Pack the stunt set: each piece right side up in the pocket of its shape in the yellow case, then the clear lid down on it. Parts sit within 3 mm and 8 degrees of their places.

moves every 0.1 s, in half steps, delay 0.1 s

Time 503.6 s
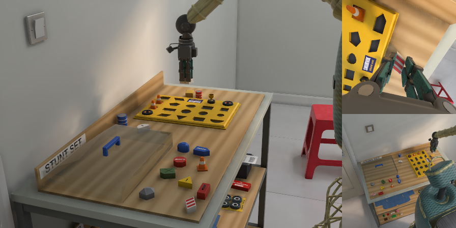C522 R509651720500600500527500596025e599516709

R455498375500504500500
R455498375498504501500e444484436
R454498373498506501500e448490438
R455502375e444494433
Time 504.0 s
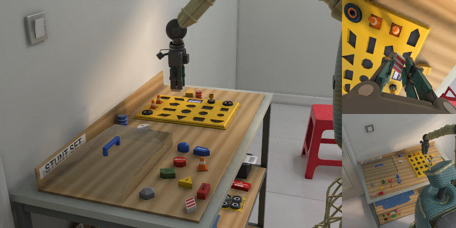C522 R499651694500600500531500595025e587511694

R456506377500504500500e445496431
R459510384e447502434
R463516398498504501500e452508438
R471524424e460514454
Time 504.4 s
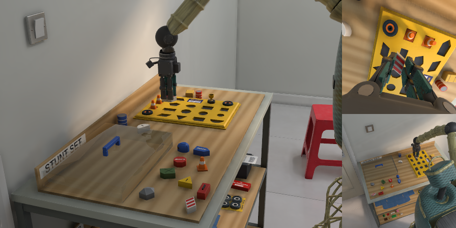C522 R490654669500600501533499594025e575511679

R482532448
R491530475
R497522492
R500510500
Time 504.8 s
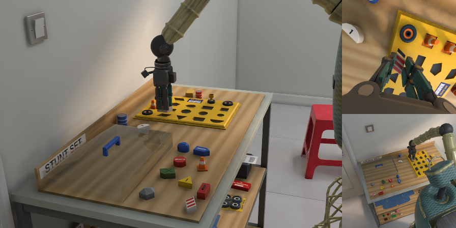C522 R487659662500600500534500594025e570514674

hold
hold
R500500500
R498502504
R494504506
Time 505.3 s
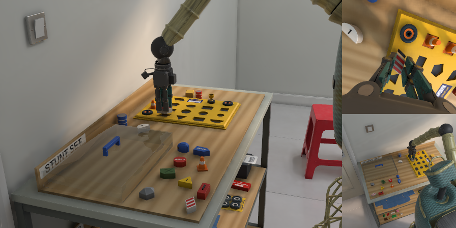C522 R487660662500600500534500594025e569516674

R495506503
R498508501
R500510500
R500510500
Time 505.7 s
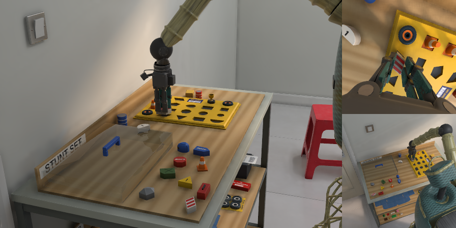C522 R486662663500600500534500594025e568517675

R502512499
R502512499
R502510499
R500510500
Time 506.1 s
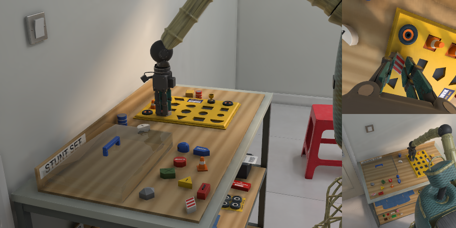C522 R486664663500600500534500594025e568518674

hold
hold
R500502500500500500510
R500502500500500500507
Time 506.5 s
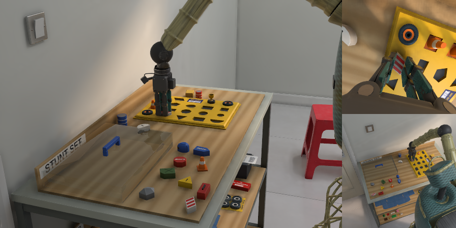C522 R486665663500600500534500594026e567519674

hold
hold
R500494500
R501472502500502500500
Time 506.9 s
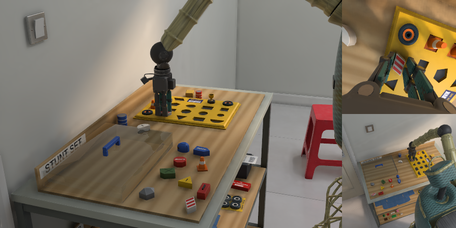C522 R486665663500600500534500594032e567519674

R505454511500506500500
R522456547500524500500
R540472586500542500512e541474536
R547486610500560500500
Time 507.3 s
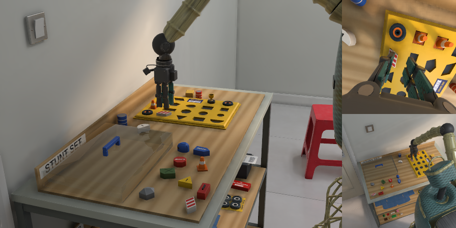C522 R491657673500600500549500587037e574512678

R549494616499572498500
R549498613499578498500
R548498611500580500500e525490522
R548500611502578499500e523492521
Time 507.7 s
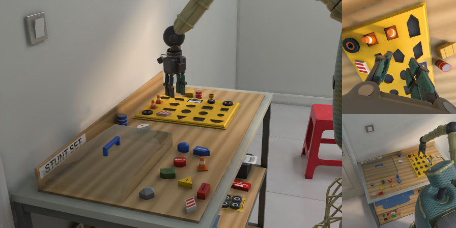C522 R501656697500600499588501547044e581509684

R547502610502576499500
R542502601502566499500
R538500587502552499500
R532500570500536500500
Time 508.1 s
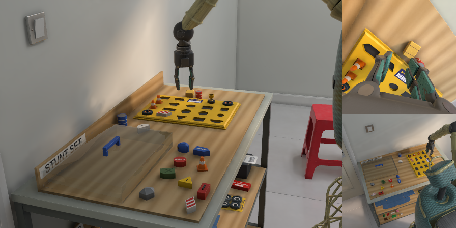C522 R511657719500600500600500499044e584509688

R525502555500524500500
R516506537502514499500
R507504519502508499500
R503502508
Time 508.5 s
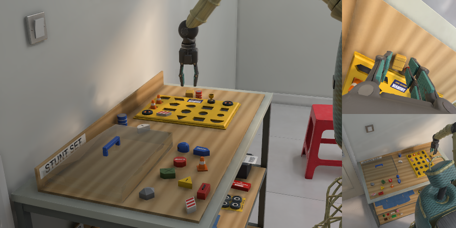C522 R514658728500600500599500486044e586510691

R501498502
hold
hold
hold
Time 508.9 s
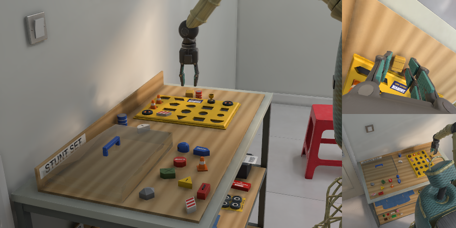C522 R515658729500600500599500486044e586510692

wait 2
R501500497
hold
R499498498
R499498498
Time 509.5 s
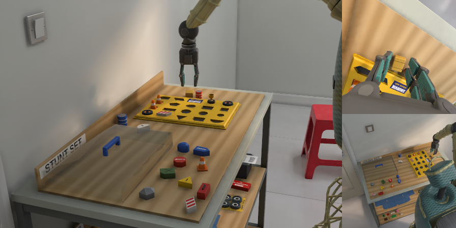C522 R515658728500600500599500486044e586510691

hold
R502512499
R504536502e493524516
R505550504
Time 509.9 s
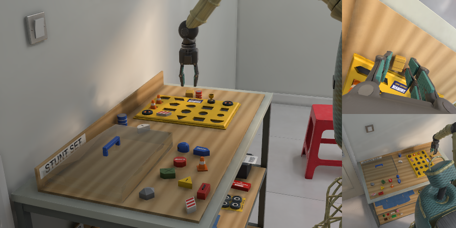C522 R515659728500600500599500486044e585512693

R504546502
R502528499500500500480
hold
R501500497
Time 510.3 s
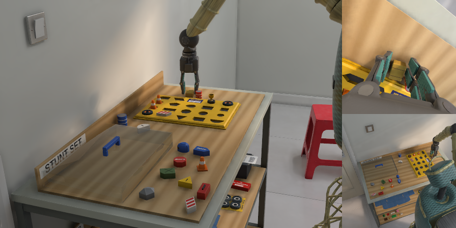C522 R515668729500600500599500486044e583517694

hold
hold
hold
hold
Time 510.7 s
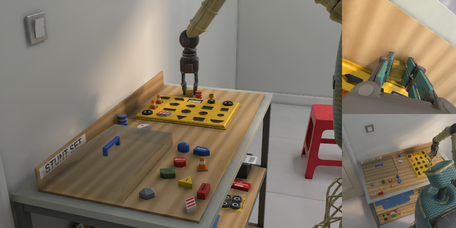C522 R515668729500600500599500486033e583517694

hold
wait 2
R500470500
R500438500
R502404492500496500500
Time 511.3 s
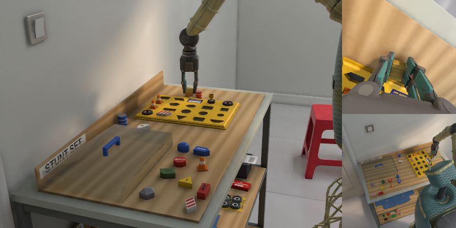C522 R515662729500600500599500486033e585513693

R505392478500488500500
R516420438500462500500e548434479
R526462399500436500500e542448484
R530490385502420499500e533462489
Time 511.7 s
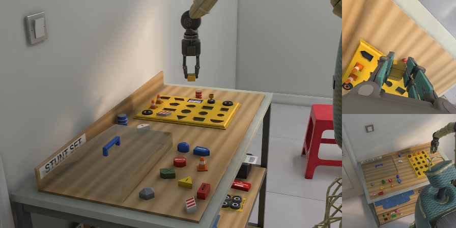C522 R518646720499600500600501506033e592501689

R527496389499412498500e527474497
R526504394499410498500e521486503
R525514397499414498500e513494506
R522532404500420500500
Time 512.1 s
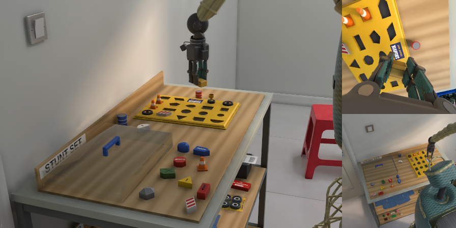C522 R523646697500600501576500564033e598495687

R520546415498428501500
R515556441497446499500
R508556471497464499500
R504544491500482500500
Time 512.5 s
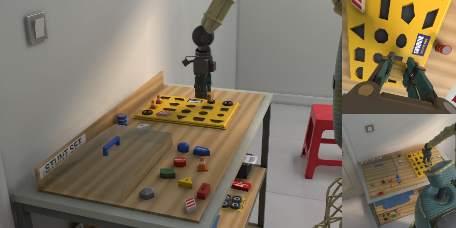C522 R527658681500600500536500593033e593499688

R501526497
R499508498500500500500
hold
R501500502
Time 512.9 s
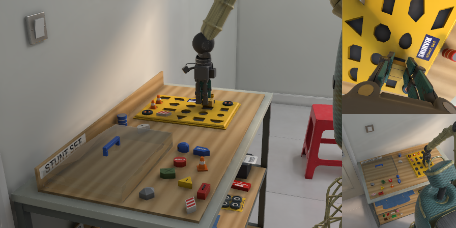C522 R527661681500600500534500594033e591501688

hold
hold
hold
R499502498
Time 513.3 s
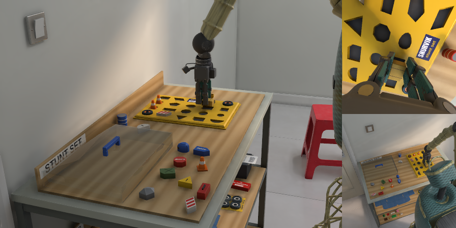C522 R527661681500600500534500594033e591502688

R496506498
R496508498
R499508498
R502508499
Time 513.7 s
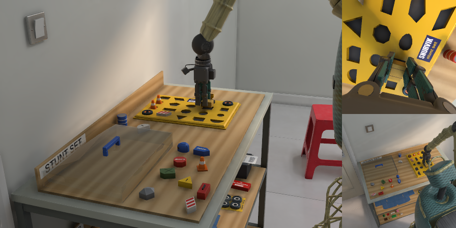C522 R527663681500600500534500594033e590502688

R502508499
R500508500
R500508500
R500508500
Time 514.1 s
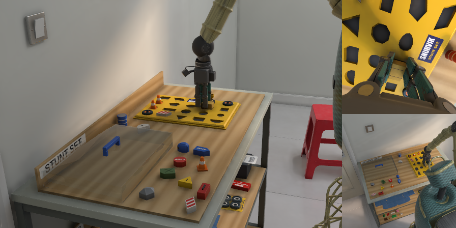C522 R527665681500600500534500594033e588504687

R501508497
R499508498
hold
hold
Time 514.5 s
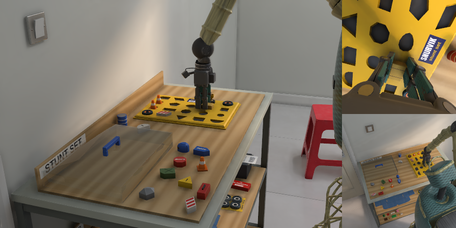C522 R527666681500600500534500594033e587505687

hold
R502498499500500500510
R501498497500500500507
hold
R500500500
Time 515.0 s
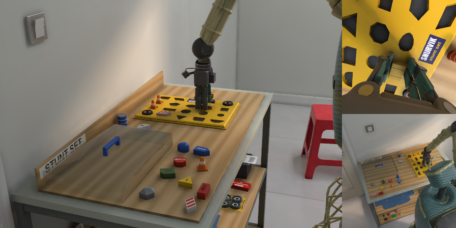C522 R527666681500600500534500594040e587504687

R500486500e512494509
R500462500
R500432504500496500500
R500408514500488500500
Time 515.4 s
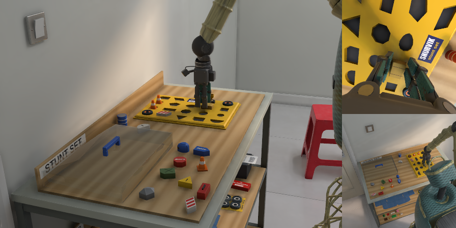C522 R527661681500600500534500594040e593500688

R497416533500466500497
R495452557500440500500e572516578
R493486572500424500500e561544594
R493500572500418500500e552554590
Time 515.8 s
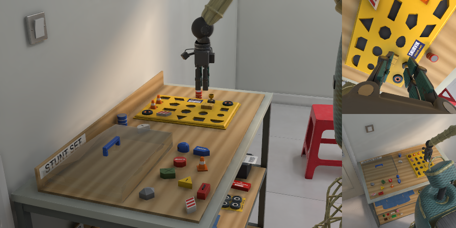C522 R526647689500600500502500600037e608501702

R494498563500416500500e546554577
R497498559503418501500e542554568
R497504559503418501500
R494512563500418500500
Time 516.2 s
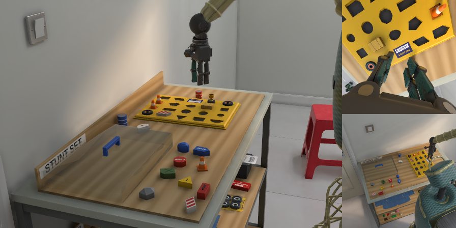C522 R525647703500600500444500583037e617513718

R495520560500424500500
R497530552500436500500e515554540
R497530533501452502500e506544529
R498526515503470501500e500528514
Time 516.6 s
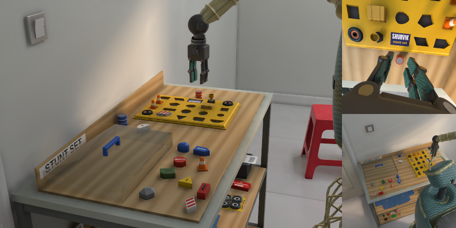C522 R524652715500600499410501544037e621524727

R499516503503486501500
hold
hold
hold
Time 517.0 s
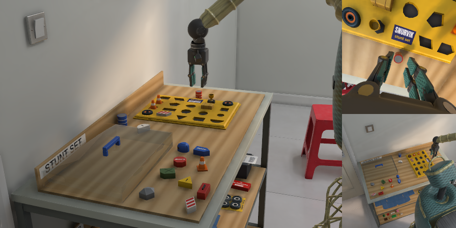C522 R524655717500600500406500535037e621526727

hold
R501532497
R502560496
R502564496
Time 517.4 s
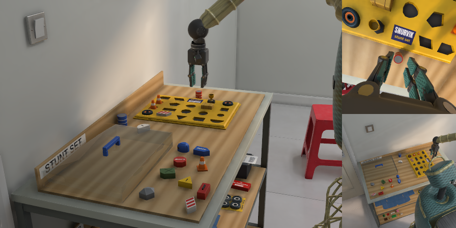C522 R524659716500600500406500535037e617528727

R501546497498500501479
R501524497
hold
hold
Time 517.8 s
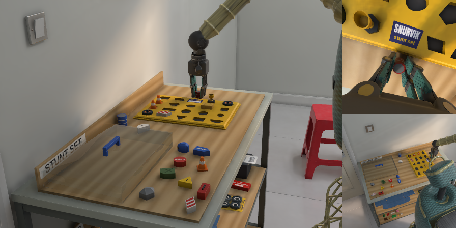C522 R525667716500600500406500535025e615531727

hold
hold
R500476500e514492503
R501450494e524478501
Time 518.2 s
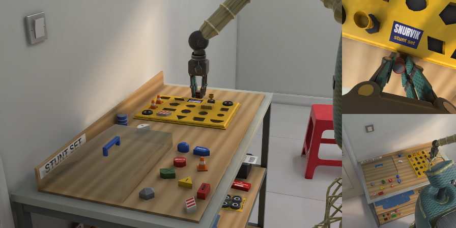C522 R525667716500600500406500535025e615531727

R509426473e529460494
R517424444e527450486
R526444413502500499500e514450477
R534472392e496454472
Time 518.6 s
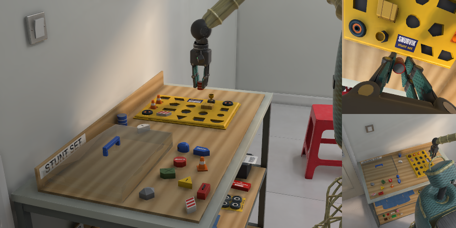C522 R528652705499600500406499535025e621521725

R537492382e483458466
R538498380e476460461
R538502380e469464458
R537506382e463466455
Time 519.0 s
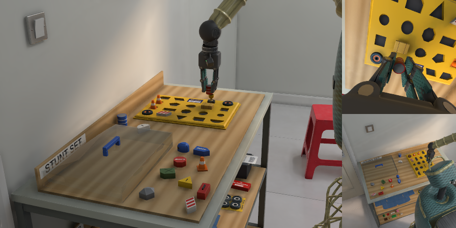C522 R536651680500600501406499535025e616511716

R534514392e455474455
R529522407
R520532433
R512536459
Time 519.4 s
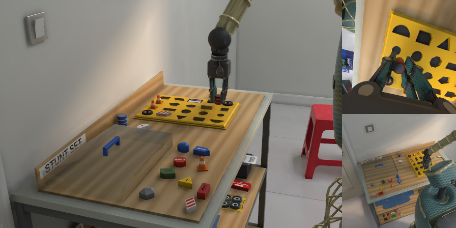C522 R542655661500600501406500535025e606506706

R507532481
R501522494
R500510500
hold
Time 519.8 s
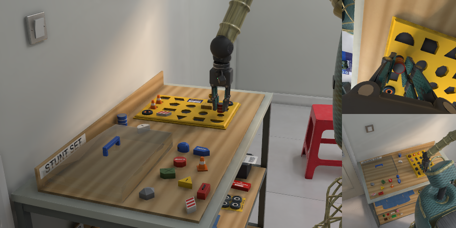C522 R543661659500600500406500535025e601508704

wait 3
R500500500
hold
hold
R502504499
R502508499
R501510497
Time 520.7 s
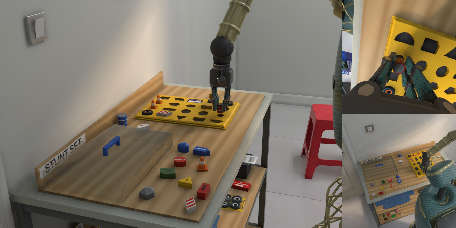C522 R543661659500600500406500535025e601508704

R501508497
R500508500
R500508500
R500510500e496510505
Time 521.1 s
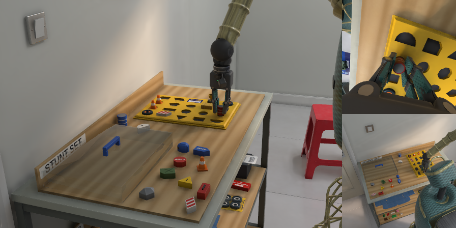C522 R543663659500600500406500535025e599509703

R501510497e496510505
R502510499e494508501
R500510500e492504498
R500508500
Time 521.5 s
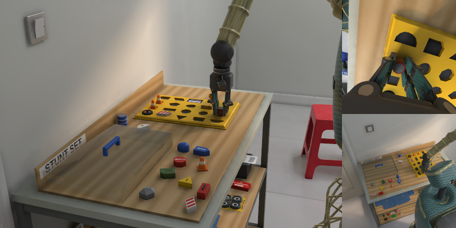C522 R543665658500600500406500535025e598511704

hold
hold
R500500500
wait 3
R500500500500500500510
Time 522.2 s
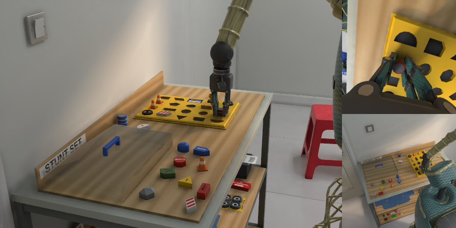C522 R543666658500600500406500535025e598511704

R500500500500500500507
hold
hold
R501490497
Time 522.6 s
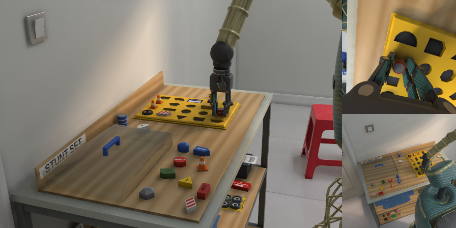C522 R543666659500600500406500535032e598511704

R501468497
R499440498
R493410497e561466514
R473408491500504500500e547470508
